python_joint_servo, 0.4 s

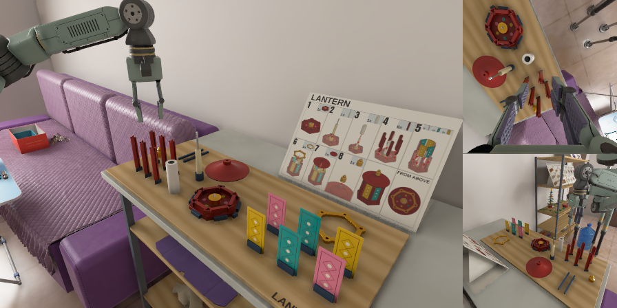R joints -25 118 78 84 62 104 70, 695 -202 252, -1 0 -100, -69 72 0, 42. Torso joints 579. Base. Camera 116 -719 480, 82 38 -43, 42 -91 0
arm.servo_j([-0.431, 2.064, 1.353, 1.461, 1.082, 1.817, 1.229])
arm.gripper.move(0.042)
torso.move(0.579)
base.move(0.000, 0.000, 0.000)

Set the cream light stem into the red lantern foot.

arm.servo_j([-0.224, 2.024, 1.465, 1.218, 1.170, 1.811, 1.006])
